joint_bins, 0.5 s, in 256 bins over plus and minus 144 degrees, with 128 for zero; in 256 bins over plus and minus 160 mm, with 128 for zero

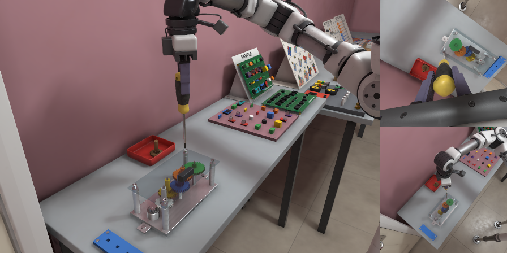R joints 9 107 -72 103 -68 104 36, 554 325 1058, -1 -3 -100, -89 45 -1, 33. Torso joints 590. Base. Camera 12 692 1275, 73 -52 -44, -58 -82 1

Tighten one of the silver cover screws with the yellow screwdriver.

128 128 128 129 127 128 73 55 128 128 128 128
